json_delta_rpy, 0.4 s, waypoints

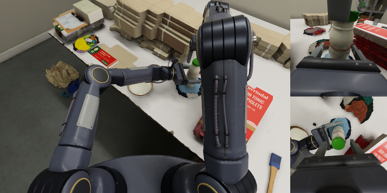R 572 -271 938, -2 0 -100, -9 -100 0, 75. L 573 -286 838, 8 -98 -18, -100 -8 1, 90. Camera 44 -4 1461, 54 -2 -84, -4 -100 0

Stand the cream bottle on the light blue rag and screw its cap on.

{"right": {"position": {"x": -2.1, "y": -10.9, "z": 61.2}, "rotation": {"roll": 0.0, "pitch": 0.0, "yaw": 3.5}}, "left": {"position": {"x": -5.2, "y": 67.1, "z": 25.8}}}
